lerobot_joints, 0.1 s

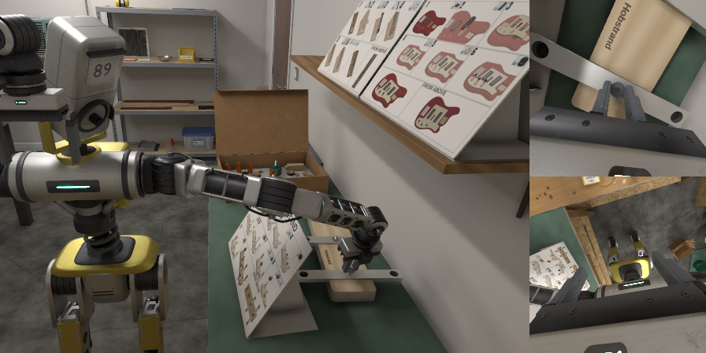R joints 157 6 -104 76 -25 103 -111, 278 22 512, 0 0 -100, 0 -100 0, 110. L joints 97 54 116 55 48 68 -85, 100 728 78, -30 -6 -95, -19 98 0, 24. Torso joints 475. Base. Camera 958 341 783, -90 12 -42, 12 99 4
{"right_j1.pos": 156.6, "right_j2.pos": 6.2, "right_j3.pos": -103.7, "right_j4.pos": 76.4, "right_j5.pos": -24.8, "right_j6.pos": 102.5, "right_j7.pos": -110.6, "right_grip.pos": 100, "left_j1.pos": 97.1, "left_j2.pos": 54.3, "left_j3.pos": 115.7, "left_j4.pos": 54.9, "left_j5.pos": 47.8, "left_j6.pos": 67.7, "left_j7.pos": -85.4, "left_grip.pos": 21, "t1.pos": 475.2, "forward.pos": 0.0, "left.pos": 0.0, "turn_left.pos": 0.0}

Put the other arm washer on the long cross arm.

{"right_j1.pos": 156.6, "right_j2.pos": 6.2, "right_j3.pos": -103.7, "right_j4.pos": 76.4, "right_j5.pos": -24.8, "right_j6.pos": 102.5, "right_j7.pos": -110.6, "right_grip.pos": 100, "left_j1.pos": 97.0, "left_j2.pos": 54.4, "left_j3.pos": 115.9, "left_j4.pos": 55.0, "left_j5.pos": 47.8, "left_j6.pos": 67.5, "left_j7.pos": -85.4, "left_grip.pos": 20, "t1.pos": 475.2, "forward.pos": -0.2, "left.pos": 0.0, "turn_left.pos": 0.0}
